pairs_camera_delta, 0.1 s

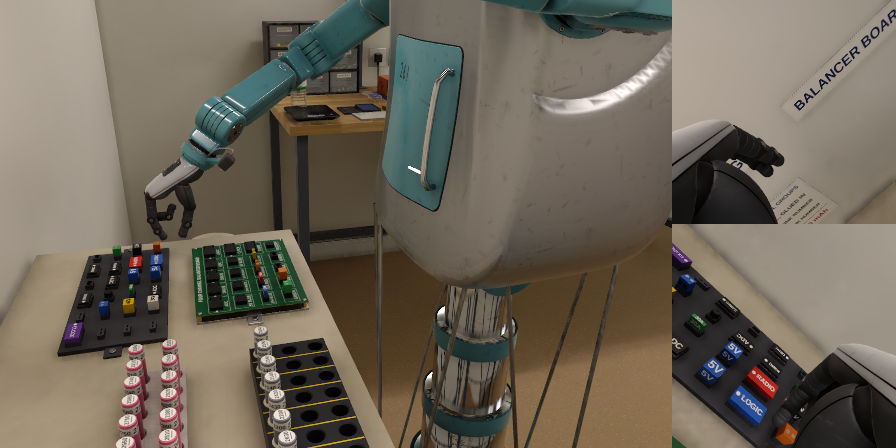R -301 15 1019, 1 92 38, -97 10 -23, 9, tips 15 30 124, 16 64 125, 7 43 74. L -291 -277 575, -1 92 39, 97 -9 24, 96, tips 15 12 123, 21 -106 124, 4 -106 125. Base. Camera 476, 0 -92 -39

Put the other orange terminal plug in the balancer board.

R: position x=-32 y=+7 z=+19 rotation rx=+0.2 ry=-0.3 rz=+0.3 grip=+1 thumb thumb_x=+0 thumb_y=+0 thumb_z=+0 index index_x=+0 index_y=+0 index_z=+0 middle middle_x=+0 middle_y=+0 middle_z=+0 | L: position x=+0 y=+0 z=+0 rotation rx=+0.0 ry=+0.0 rz=+0.1 | base forward=+0 left=+0 turn_left=+0.0
